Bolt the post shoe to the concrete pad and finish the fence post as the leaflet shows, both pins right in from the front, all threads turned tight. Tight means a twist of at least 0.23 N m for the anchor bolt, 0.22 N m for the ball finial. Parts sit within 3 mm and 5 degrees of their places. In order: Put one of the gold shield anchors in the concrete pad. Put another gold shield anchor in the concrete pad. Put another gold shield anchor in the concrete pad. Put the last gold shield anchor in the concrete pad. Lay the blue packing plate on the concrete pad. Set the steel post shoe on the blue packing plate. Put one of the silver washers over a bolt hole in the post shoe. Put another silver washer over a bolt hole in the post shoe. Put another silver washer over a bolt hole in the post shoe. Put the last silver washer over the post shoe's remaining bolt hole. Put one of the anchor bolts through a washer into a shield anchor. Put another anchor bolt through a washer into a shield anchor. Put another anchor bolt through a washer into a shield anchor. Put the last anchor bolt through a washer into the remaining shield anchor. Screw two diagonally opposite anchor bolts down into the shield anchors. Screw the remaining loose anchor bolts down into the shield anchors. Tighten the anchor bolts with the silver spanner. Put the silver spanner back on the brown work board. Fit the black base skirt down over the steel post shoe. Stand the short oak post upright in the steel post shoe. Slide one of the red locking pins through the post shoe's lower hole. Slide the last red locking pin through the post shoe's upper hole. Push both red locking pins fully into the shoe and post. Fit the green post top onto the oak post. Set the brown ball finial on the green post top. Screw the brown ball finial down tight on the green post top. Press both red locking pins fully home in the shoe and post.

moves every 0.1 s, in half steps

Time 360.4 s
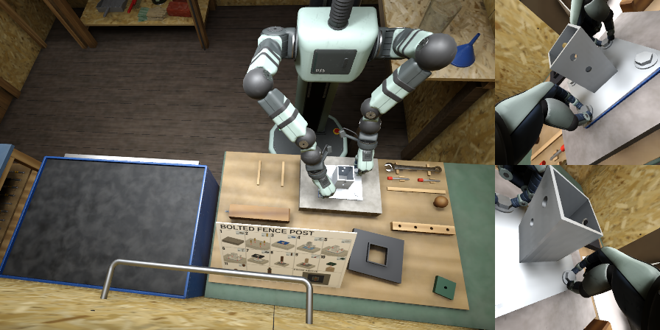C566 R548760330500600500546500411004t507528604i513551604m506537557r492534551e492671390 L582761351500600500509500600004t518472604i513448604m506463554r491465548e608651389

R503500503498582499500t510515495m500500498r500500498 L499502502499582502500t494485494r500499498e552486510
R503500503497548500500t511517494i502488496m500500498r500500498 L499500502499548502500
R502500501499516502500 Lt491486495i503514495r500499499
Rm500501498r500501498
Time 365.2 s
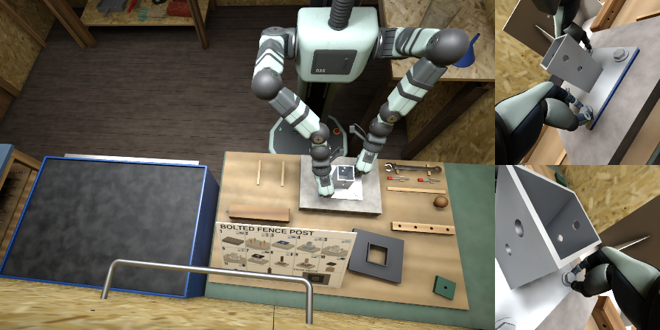C566 R548760329500600499519499402000t501532602i514549604m505537553r492535547e498671389 L581761351499600500536501593005t519472604i513448605m506462554r491464548e614648391

R502498507
L503502500498502499500
hold
Ri502490496r500501499 Lt495487495i502513495m500500499r500500499
Rt512509498i502492497m500500501r500500501 L507502501t497494498i501506498
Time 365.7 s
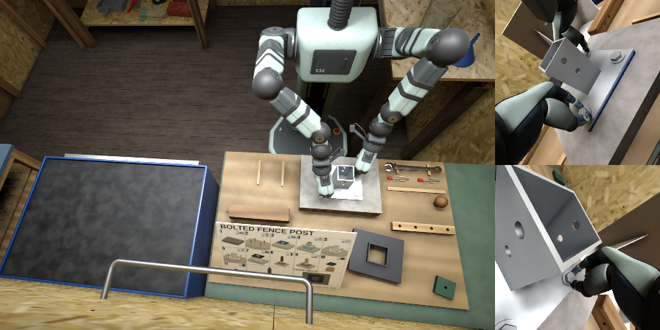C566 R548760329500600499518499402000t502533602i514549604m505537553r492536547e499671389 L580761351499600499538501593005t516473604i513449604m506462553r491464547e615648391

Rt511499501i500500499m500500502r500499504 Lt501500500i500499500m500500501r500500501
Rt509490502i499507501m500500505r500500506 Lt500501500m500500501r500500501
Rt509487503i498509502m500500505r500499507 Li500499500
Rt510488502i498508502r500499504 Lt499502500i500499500
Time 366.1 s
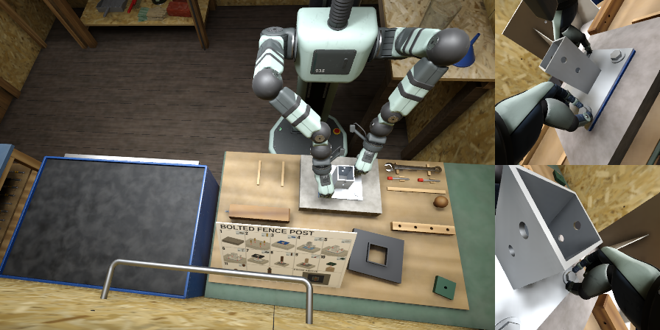C566 R549760330500600499518499402012t510523604i513557605m505537558r492535554e499671389 L581761351499600499538501593006t518473604i513446605m506462554r491464548e615649391

Rt508492501i499504501m500500502r500499503 Lt499503500i500498500
Rt503497500i500501500m500500502 Lt499505500i500497500
Rt499501500 Lt498504500
Rm500500502 Li500498500
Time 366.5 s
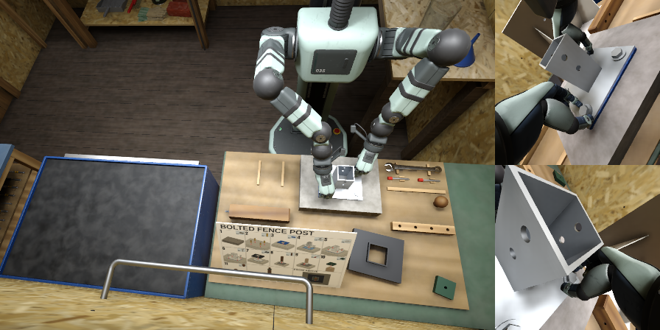C566 R549760330500600499518499402017t514519605i513559606m505537560r492534556e499671389 L582761351499600499538501593012t516478604i513443605m506462554r491464548e615649391

Ri500499500 L499498502
R499496502500494500500m500500502 L499496502500492500500
R499492502500484500500 L499492502500484500500m500500501
R497488503500476500500 L497488503500478500500t499501500m500501504r500501504
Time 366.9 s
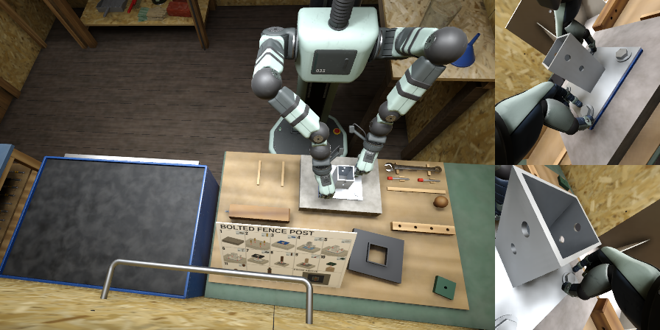C566 R549759330500600499526499403016t513520605i513559606m506537562r492534556e498670389 L582760351499600499530501595013t516479604i513442605m506462555r491464548e613648391

R499486504500472500500 L497486503500472500500t498501500m500500505r500502505
R500486503501472498500 L500486503501470498500m500500505r500502505
R500488503501472498500 L500486503501470498500t498501501m499500504r500501504
R499488502500474500500 L502488501500474500500i500499501
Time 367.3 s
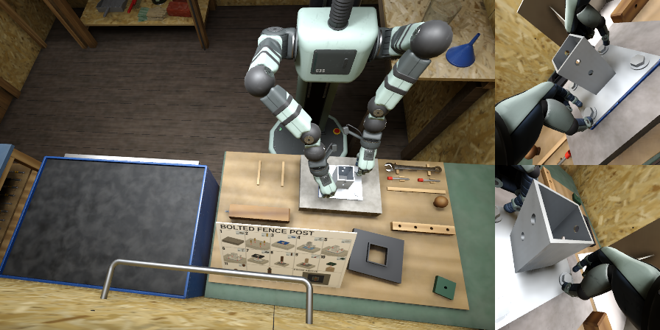C566 R549757330500600500546500411015t513520605i513559606m506537562r492534556e493669390 L581757351499600500508500600015t513480605i513442605m505463561r492466554e604645395

R500490503500480500500 L500490500500480500500
R502492501498488499500 L499494502498488499500m500500501
hold
L500498503
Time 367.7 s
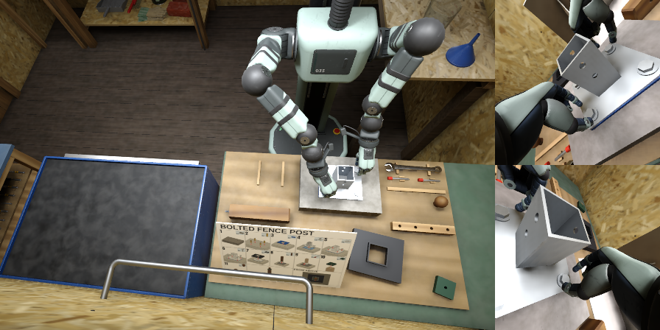C566 R549756330501600499553499415015t513520605i513559606m506537562r492534556e491668391 L581756351500600499501501600015t513480605i513441606m505463562r492466555e600644397

R500500503
hold
hold
L508488507
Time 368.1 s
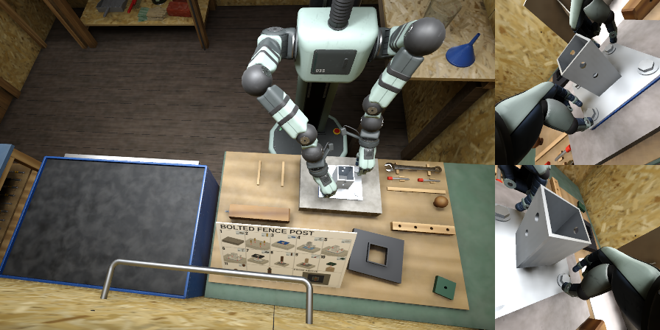C566 R549756330501600499553499415015t513520605i513559606m506537562r492534556e491669391 L581756351500600499501501600015t513480605i513441606m505463562r492466555e600644397

L512478510
L509484508
L503494505502500501500
hold
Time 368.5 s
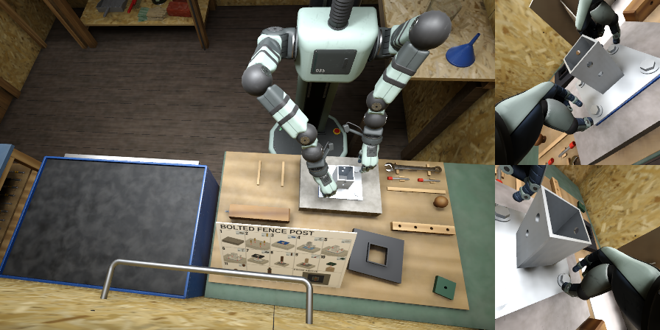C566 R549756330501600499553499415015t513520605i513559606m506537562r492534556e491669391 L583753352499600500501500600015t513480605i513441606m505463562r492466555e602642399

hold
hold
Lt499503500i499496500
Lt499512501i499486501
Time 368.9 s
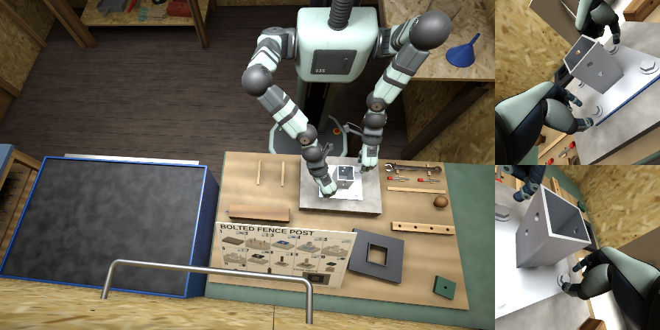C566 R549756330501600499553499415015t513520605i513559606m506537562r492534556e491669391 L583753352499600500501500600016t513481605i513440606m505463562r492466555e603642399

Lt500523500i500477500
Lt500526498i500476498
hold
Lt500510498i500493498
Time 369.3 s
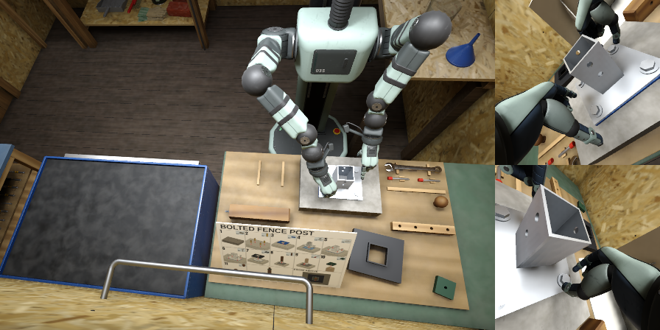C566 R549756330501600499553499415015t513520605i513559606m506537562r492534556e491669391 L583753352499600500501500600057t512508604i512413605m505463562r492466555e603642399

hold
hold
R492484493498496499500 L521504503500502500500t500498501i500502501
R486470485498490496500 L544510507t500495501i500506501
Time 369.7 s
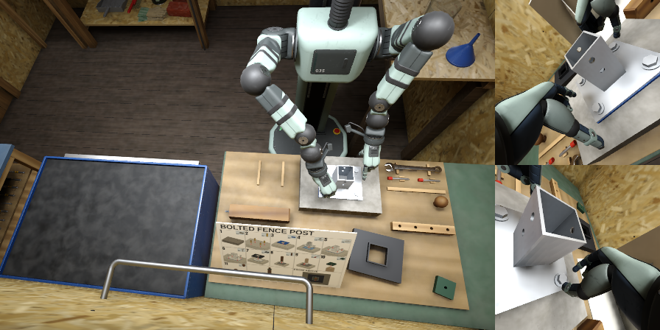C566 R547753328502600498555497416015t513520605i513559606m506537562r492534556e491668391 L586754352499600500502500600059t512510604i512413604m505463562r492466555e604642399

R487466478495480493500 L567516508497504500500t500492500i500509498
R490470475494472489500 L582520510497506500500t500490496i500510494
R491472474491468487500 L590522512500506500500t500490494i500509490
R492474472491468487500 L592522510500506500500i501509489
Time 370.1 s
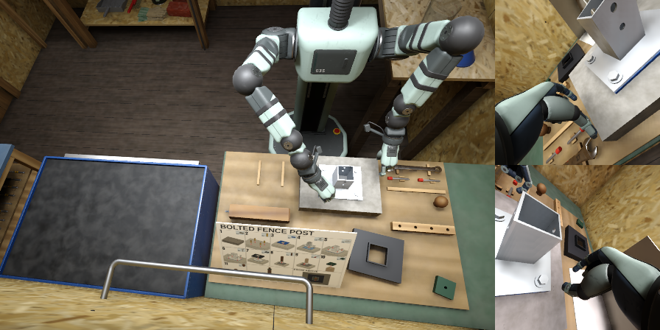C566 R545748323509599494568490428015t513520605i513559606m506537562r492534556e484669393 L602758353499600499505501600040t511497602i513426599m505463562r492466555e622645396

R491472471491468487500 L593522512500506500500i501509492
R489472472491468487500 L595522513500506500500i501509496
R491472474491468487500 L594522510497506500500t500505489i500503499
R491472474491468487500 L592522510497506500500t499501488i500504500
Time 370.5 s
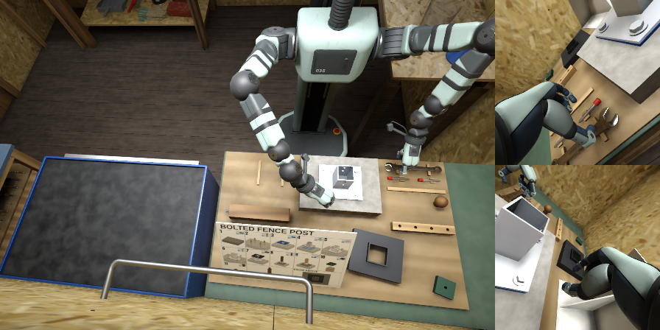C566 R544742317520597490582478448015t513520605i513559606m506537562r492534556e482675392 L623763355499600499509501600032t513494599i514436591m505463562r492466555e648651400

R489472472491468487500 L583520511498506499500t500495491
R489474472492470488500 L569518509498506499500t500492495
R490480478494474489500 L543520505t500494498
R492486485494480492500 L520522504t500498499i500503499
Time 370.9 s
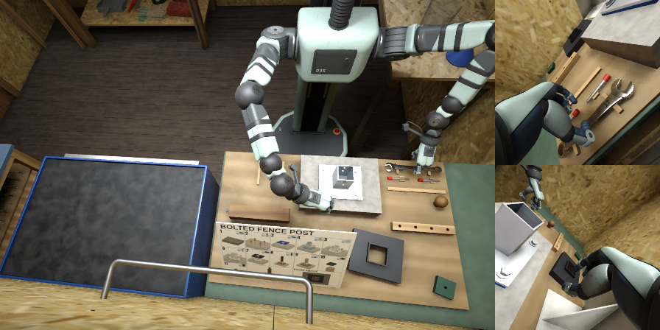C566 R542736310531595490590468470015t513520605i513559606m506537562r492534556e484683388 L638768356499600498513502599024t513487591i514438591m505463562r492466555e662658407

R495490493 L505514504i500500501
R497496500498498499500 L499504502t501497500i500499501
R499498504 Lt500498500i500501500
Lt500494499i501506498m500500498r500500498
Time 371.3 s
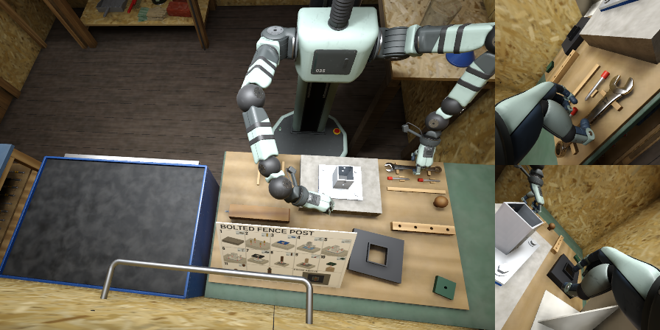C566 R541736309533594489590466474015t513520605i513559606m506537562r492534556e485685387 L638771356499600498513502599021t513485591i514440591m505463562r492466555e663660406

Lt500499500i500499500m500500501r500500501
Lt501499500m500500501r500500501
hold
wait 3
R496498505 L497496503
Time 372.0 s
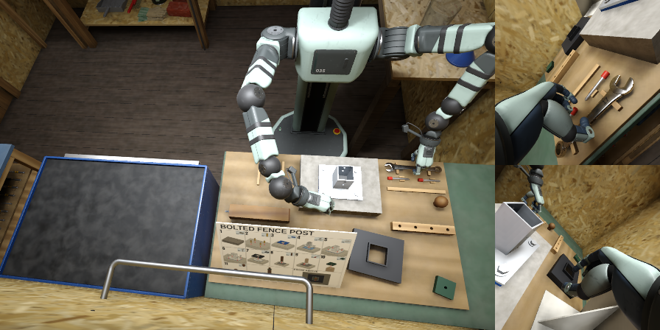C566 R541736309533594489590466474015t513520605i513559606m506537562r492534556e485685387 L638771356499600498513502599020t514483590i514438592m505463562r492466556e663660406

R495498506
R496498505
hold
hold
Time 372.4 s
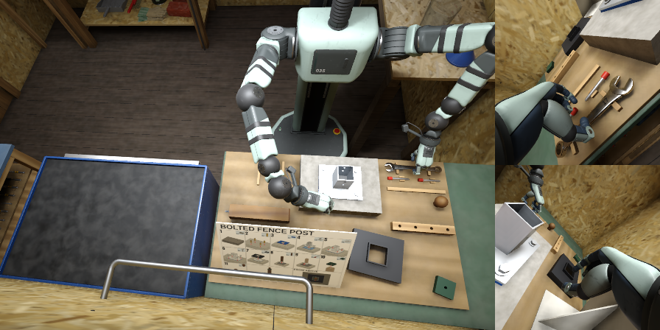C566 R541735309533594489590466474015t513520605i513559606m506537562r492534556e485685387 L638770356499600498513502599020t514483590i514438592m505463562r492466556e663660406

L499516504
L499534504
L500534503
L500528503
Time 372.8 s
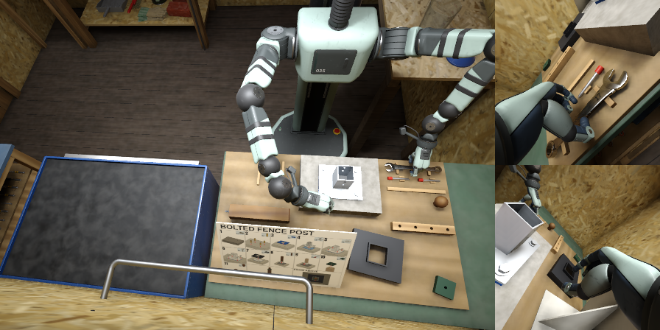C566 R541736309533594489590466474015t513520605i513559606m506537562r492534556e485685387 L638776357499600498513502599020t514483590i514438592m505463562r492466556e664665404

L500522503501498498500
L497520503
L496518502500500500500
L499514502
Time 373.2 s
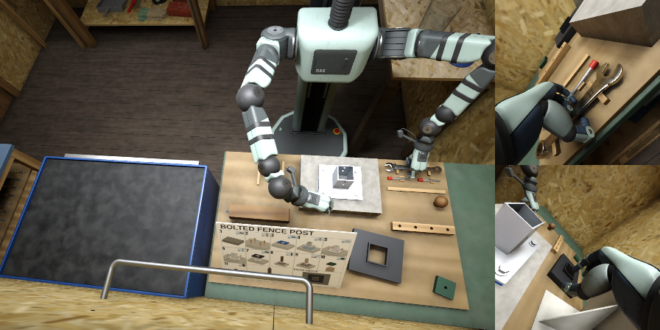C566 R541736309533594489590466474015t513520605i513559606m506537562r492534556e485685387 L638782357499600499512501599020t514483590i514438591m505463562r492466556e665669401

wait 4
Lt499500500
Lm500501501
hold
hold
L499496504t500500501i499499501
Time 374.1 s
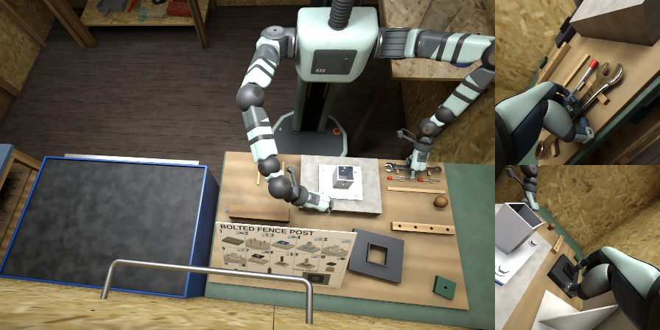C566 R541736309533594489590466474015t513520605i513559606m506537562r492534556e485685387 L638782356499600498512502599019t513483590i514439591m505464562r492466556e665670401

L499488504e502494507
L500484503e501490508
L500482503m500499500
Lt500500499i500500499
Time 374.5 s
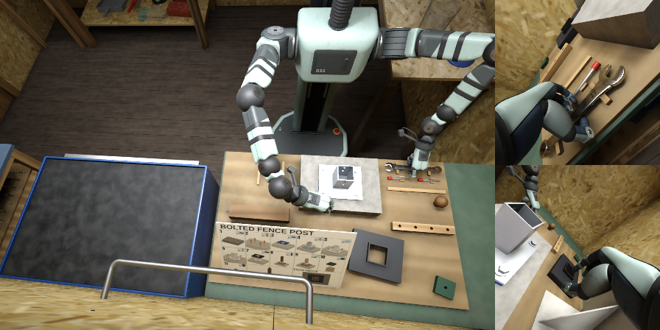C566 R541736309533594489590466474015t513520605i513559606m506537562r492534556e485685387 L638780357499600499512501599019t513483591i513438592m505464563r492466556e665668403

L497494503
hold
Lt501496500i501504500
Lt501495500i501505500
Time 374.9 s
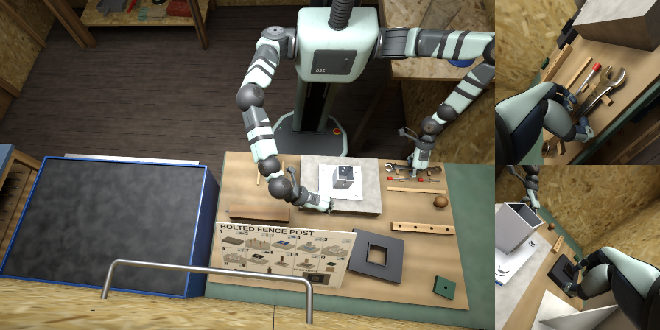C566 R541736309533594489590466474015t513520605i513559606m506537562r492534556e485685387 L638779357500600499512501599017t514481590i514440591m505463563r492466556e665667403

L499498502
Li500505500
Li500505500
Lt500498500i500505500
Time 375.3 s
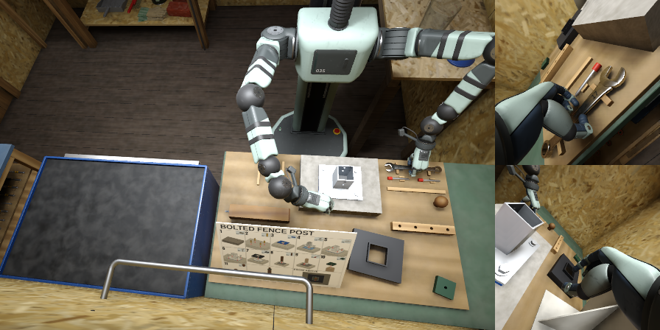C566 R541736309533594489590466474015t513520605i513559606m506537562r492534556e485685387 L638779357500600499512501599011t514478590i515446591m505463563r492466556e665667403

Lt500497500i500505500
Lt500497500i500505500
Li500505500
Lt500501500i500501500
Lt500498499i500503498m500500499r500500499
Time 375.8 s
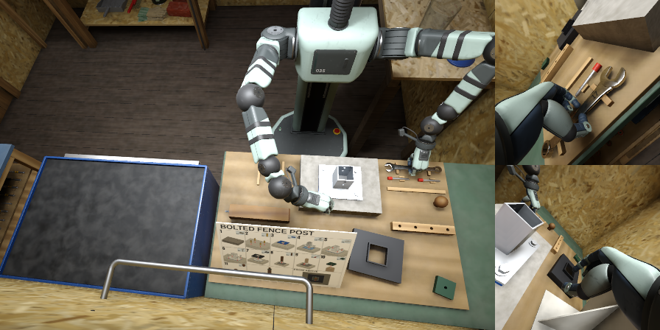C566 R541735309533594489590466474015t513520605i513559606m506537562r492534556e485685387 L638778357499600499512501599007t514476591i515450592m505463563r492466556e665667403

Lt501496498i501504497m500500497r500500498
L500496503t501495498r500500497
L499490502i501505498m500500497
L499484502t500495498i501506498m500500497r500500498
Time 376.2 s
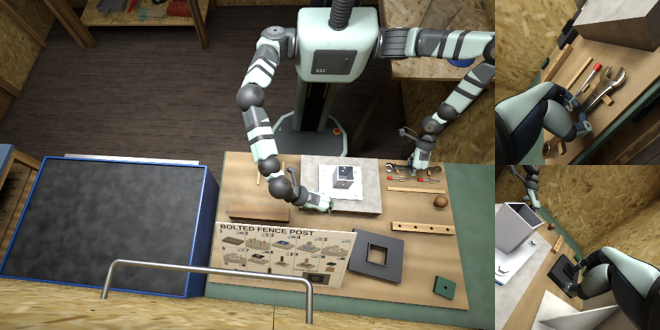C566 R541736309533594489590466474015t513520605i513559606m506537562r492534556e485685387 L638778357499600499512501599007t515476591i515449592m505463560r492466553e665666403

L497484503t500494497i501507497r500500498
L497486503t500493497i501508496m500500497r500500498
hold
Lm500500498r500500498
